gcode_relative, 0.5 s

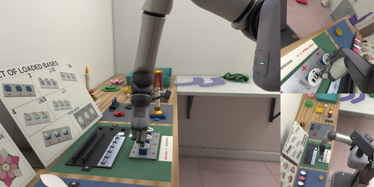R 398 -97 33, 1 -16 -99, -2 99 -16, 11, tips 14 22 91, 15 54 90, 5 36 62, -8 34 55. Base. Camera 303 532 353, 16 -96 -25, -99 -16 -1

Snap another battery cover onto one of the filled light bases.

G91 G1 X0.3 Y0.0 Z23.1 A0.0 B0.0 C0.0 S17.2
M100 (index) -0.2 2.4 0.2
